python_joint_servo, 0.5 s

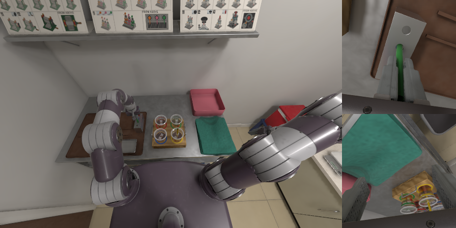R joints 66 24 21 100 23 50 -141, 262 -471 307, 19 31 -93, -85 53 1, 94. L joints 8 49 33 61 -1 32 1, 549 259 161, 9 2 -100, -15 99 1, 11. Torso joints 902. Base. Camera 16 -4 929, 59 -2 -81, -4 -100 0
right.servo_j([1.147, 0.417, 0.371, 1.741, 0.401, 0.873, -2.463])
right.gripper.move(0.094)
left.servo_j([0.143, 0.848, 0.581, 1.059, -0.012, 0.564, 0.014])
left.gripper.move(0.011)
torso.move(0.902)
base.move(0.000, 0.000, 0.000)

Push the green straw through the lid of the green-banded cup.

right.servo_j([1.148, 0.416, 0.372, 1.741, 0.401, 0.873, -2.464])
left.servo_j([0.142, 0.738, 0.572, 1.121, -0.011, 0.622, 0.014])
left.gripper.move(0.008)
